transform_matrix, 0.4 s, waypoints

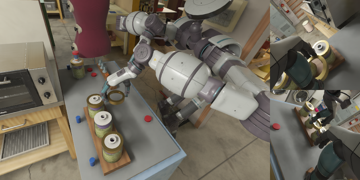R 530 64 232, 16 -14 -98, 69 72 1, 103, tips 21 -4 153, 33 120 155, 9 119 155. L 680 261 186, -1 -1 -100, -100 -8 1, 79, tips 21 -10 153, 34 -109 155, 9 -110 154. Camera 783 772 673, -27 -71 -64, -96 27 11
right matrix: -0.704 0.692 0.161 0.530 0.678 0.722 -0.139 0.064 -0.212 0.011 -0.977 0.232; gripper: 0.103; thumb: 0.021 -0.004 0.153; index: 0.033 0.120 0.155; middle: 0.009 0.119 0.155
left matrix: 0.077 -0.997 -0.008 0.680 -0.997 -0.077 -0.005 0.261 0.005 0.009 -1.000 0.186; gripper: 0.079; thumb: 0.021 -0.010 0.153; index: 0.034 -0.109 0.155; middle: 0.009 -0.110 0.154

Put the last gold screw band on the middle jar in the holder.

right matrix: -0.796 0.426 0.430 0.456 0.379 0.905 -0.195 0.168 -0.472 0.008 -0.882 0.194; thumb: 0.022 -0.005 0.153; index: 0.033 0.121 0.155; middle: 0.009 0.120 0.155
left matrix: 0.495 -0.869 -0.003 0.710 -0.869 -0.495 -0.002 0.298 0.000 0.004 -1.000 0.196; gripper: 0.064; thumb: 0.022 -0.037 0.150; index: 0.033 -0.095 0.155; middle: 0.009 -0.095 0.153
